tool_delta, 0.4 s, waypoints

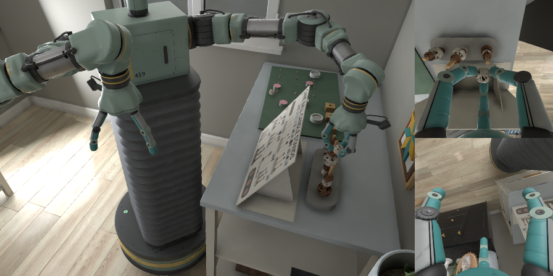R -195 486 583, 0 100 0, 91 0 42, 142, tips 0 -82 147, 71 41 147, -71 41 147. L 389 628 693, 0 100 1, 15 1 -99, 25, tips 0 21 146, 19 -11 146, -16 -9 146. Base. Camera 857, 0 65 76, 100 0 0

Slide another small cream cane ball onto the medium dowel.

R501500500500500500500 L496509512499500500485t500490496i487507494m511507495 B500500500
